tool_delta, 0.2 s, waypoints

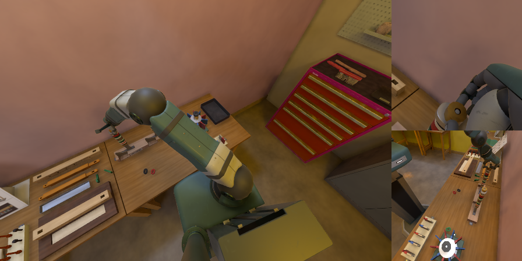R -494 687 432, -20 97 -16, -65 -1 76, 12, tips 17 27 107, 17 65 108, 6 44 69. Base. Camera 978, 0 84 54, 100 0 0

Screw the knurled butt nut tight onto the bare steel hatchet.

R502500500492523524488t500505498i501493497m500500497 B500500500
